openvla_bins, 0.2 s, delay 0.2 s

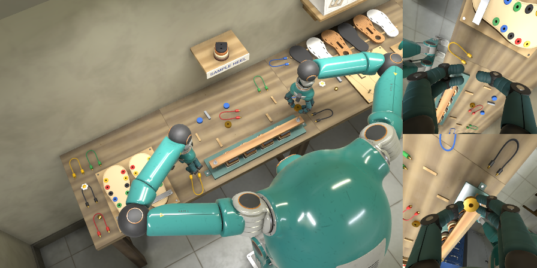R 379 -108 1566, 6 46 88, 88 39 -27, 20, tips 0 -18 145, 12 19 147, -12 18 146. L -54 113 1452, 6 46 88, -77 -55 33, 19, tips 0 19 129, 12 -17 131, -12 -17 131. Base. Camera 1475, -6 -47 -88

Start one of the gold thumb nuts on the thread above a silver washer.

128 136 125 127 122 115 9 128 128 128 128 128 128 128 128 128 128 128 128 128 128 128 39 128 128 128 128 128 128 128 128 128 128 128 128
